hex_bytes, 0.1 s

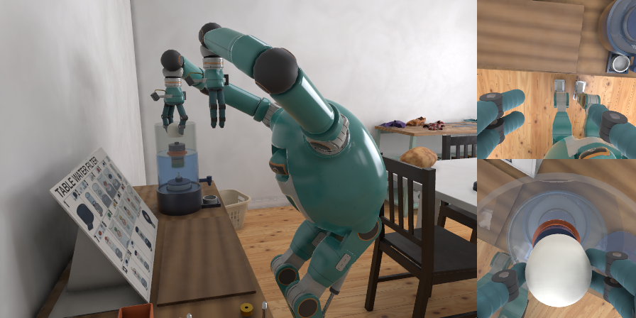R -226 142 1087, -1 100 -1, -69 0 72, 49, tips 0 -33 145, 12 33 146, -12 33 146. L -69 96 907, 1 100 0, -21 0 98, 59, tips 0 39 145, 12 -37 146, -12 -38 146. Base. Camera 438, 0 23 97, 100 2 0

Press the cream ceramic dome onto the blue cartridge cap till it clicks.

7FF7FB84A800800800BAA80080080080080080080080080080080080080080080086C800800800800800800800800800800800800
